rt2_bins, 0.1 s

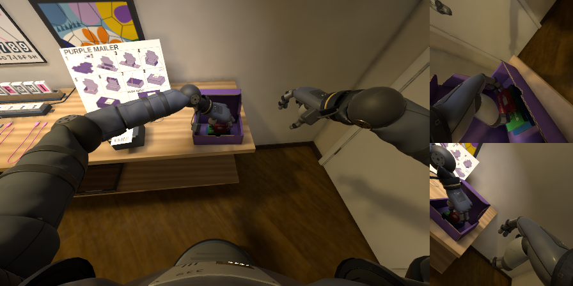R 501 -228 1018, 30 8 -95, 92 24 31, 57, tips 15 11 124, 24 82 126, 6 83 126, -10 40 66, -21 39 59. L 612 -25 852, 30 0 -96, -2 100 -1, 49, tips 15 -13 124, 24 -77 125, 6 -78 125, -10 -43 56, -22 -41 51. Base. Head 0 52. Camera 125 0 1359, 62 0 -79, 0 -100 0

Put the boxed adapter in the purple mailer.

0 128 128 128 128 128 128 104 128 128 128 128 128 128 128 128 128 128 128 128 128 128 128 128 128 128 128 128 128 115 128 134 128 128 124 128 128 124 128 128 128 128 128 128 128 128 128 128 128 128
